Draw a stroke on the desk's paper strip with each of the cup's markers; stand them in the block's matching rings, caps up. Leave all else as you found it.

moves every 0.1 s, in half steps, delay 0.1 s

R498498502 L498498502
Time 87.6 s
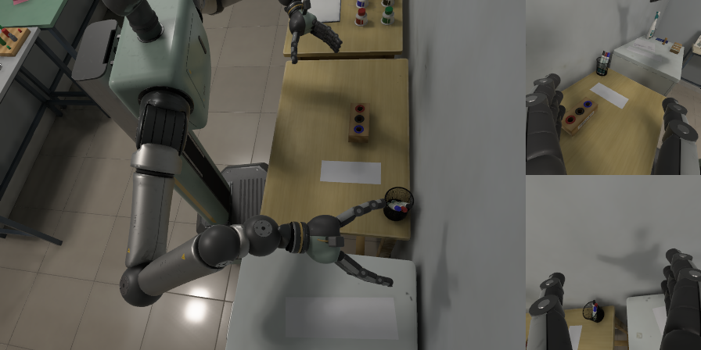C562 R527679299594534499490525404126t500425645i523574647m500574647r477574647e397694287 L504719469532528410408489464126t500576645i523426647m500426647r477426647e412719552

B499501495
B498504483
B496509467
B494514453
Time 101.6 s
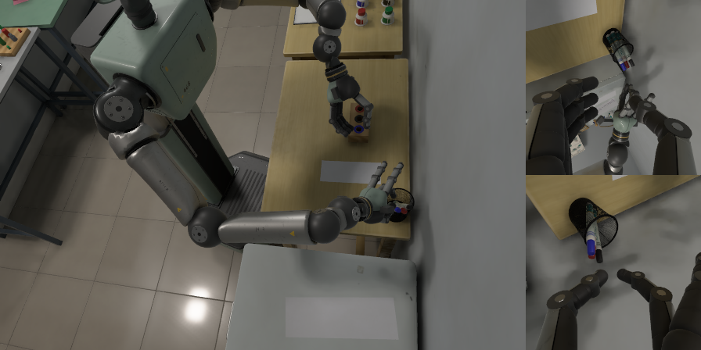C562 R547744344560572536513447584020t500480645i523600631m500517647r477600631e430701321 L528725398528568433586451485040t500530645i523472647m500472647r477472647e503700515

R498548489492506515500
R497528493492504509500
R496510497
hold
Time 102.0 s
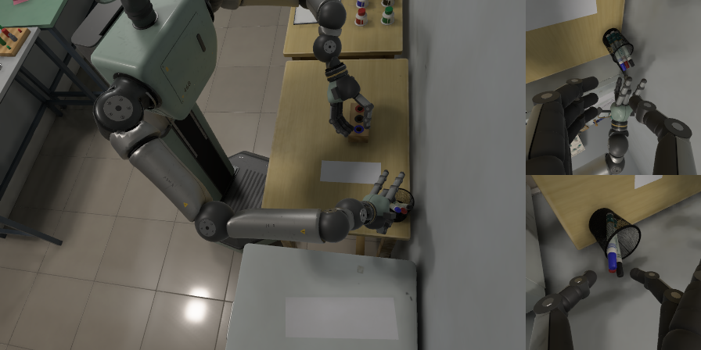C562 R547753342554579530520454586044t500469645i523603629m500530646r477603629e434700324 L528725398527568432586451485040t500530645i523472647m500472647r477472647e503700515

hold
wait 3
R500496502
hold
hold
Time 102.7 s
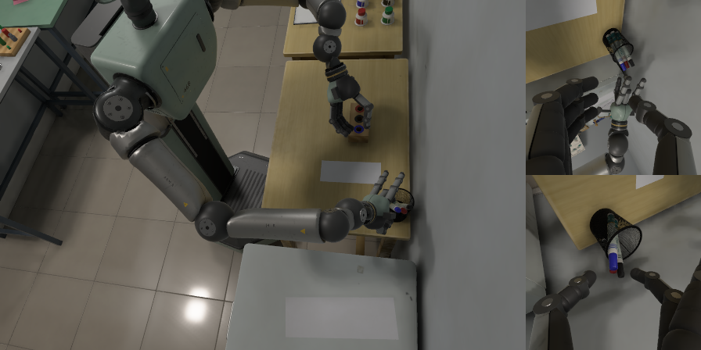C562 R547754342554579530520454586044t500468645i523603629m500530646r477603629e435700324 L528725398528568433586451485040t500530645i523472647m500472647r477472647e503700515

R500500502
R503506505t500504500m500496500
R509516508t500505500m500495500
R515526508500500502500
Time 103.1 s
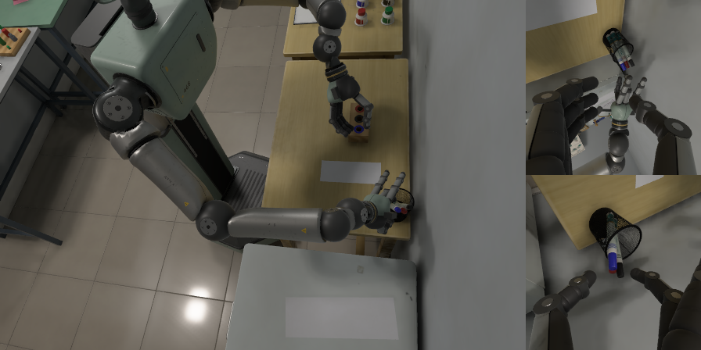C562 R548754342554579530520454586043t500469645i523603629m500530646r477603629e435700324 L528725398528568433586451485040t500530645i523472647m500472647r477472647e503700515

R518530511t500505500m500495500
R518526513t500505500m500495500
R513518510t500505500
R505508505t500505500m500496500
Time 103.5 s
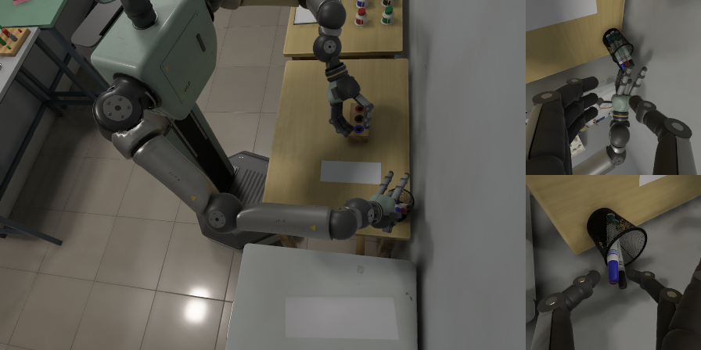C562 R552761345553580530520454586032t500474645i523603629m500523646r477603629e440700329 L528725398528568433586451485040t500530645i523472647m500472647r477472647e503700515

R502504502t500505500m500496500
Rt500505500m500496500
Rt500505500m500496500
Rt500505500m500496500
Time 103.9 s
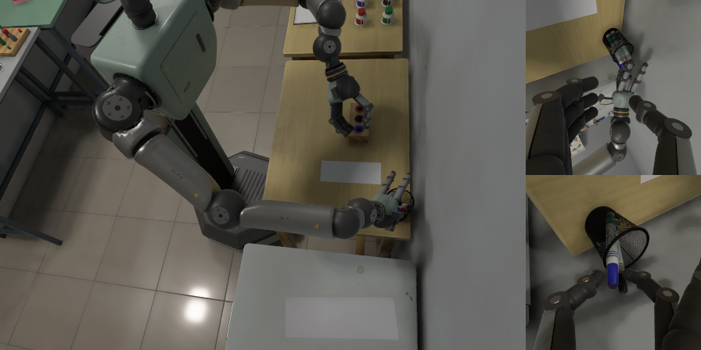C562 R554762345553579530520454586021t500480645i523603629m500519646r477603629e441699331 L528725398528568432586451485040t500530645i523472647m500472647r477472647e503700515

Rt500505500m500496500
Rt500505500m500496500
Rt500505500m500495500
Rt500501499m500497499
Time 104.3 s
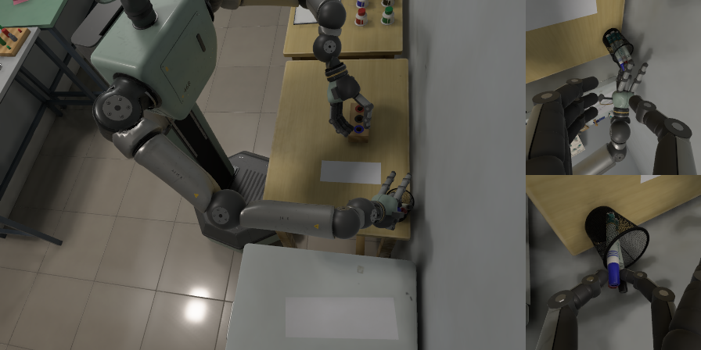C562 R554762345553579530521454586012t500485645i523603629m500515647r477603629e441699331 L528725398527568432586451485040t500530645i523472647m500472647r477472647e503700515

Rt500504498i500498502m500492497r500498502
R496484497t500508496i500495504m500485493r500495504
R497460491t500515493i500493506m500478489r500494505
R498434486t500516493i500493505m500477488r500494505
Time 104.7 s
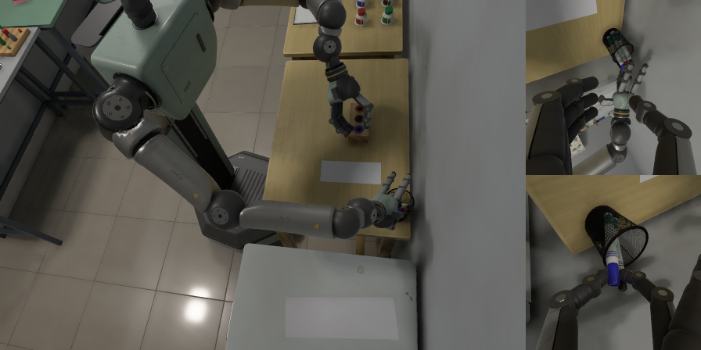C562 R554760344553579530521454586010t500486644i523600632m500513646r477600632e441699330 L528725398527568432586451485040t500530645i523472647m500472647r477472647e503700515

R497418481i500494505m500477489r500494505
R495414481502502498500i500493505r500494505 L498498500500502498500
R492414485505502497500i500493504r500493505 L500500500503502494500
R482434501509506491500t500512495i500494504m500480491 L500500498505504493500
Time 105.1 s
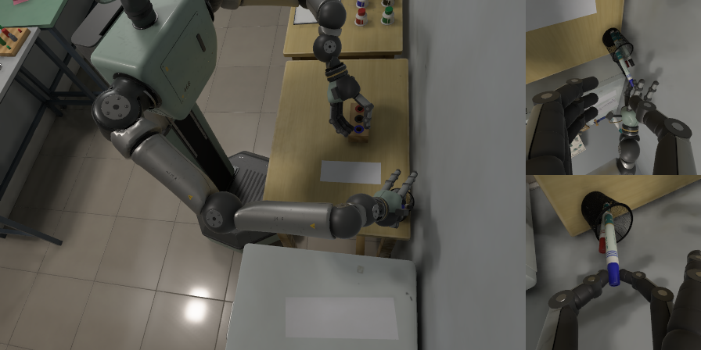C562 R553743341554579530521453586009t500487644i523592638m500513646r477593637e441693326 L528725398528568432585450484040t500530645i523472647m500472647r477472647e503700515

R468464523517514484500t500507497i500493504m500487495 L500500498506506491500
R457492540524518479500i500493504m500489496r500497502 L501500496506508487500
R455496543524518477500t500508497i500495503m500486494r500497502 L501500496506510485500
R455496543524520476500t500510496i500496502m500483493 L501500496508510485500
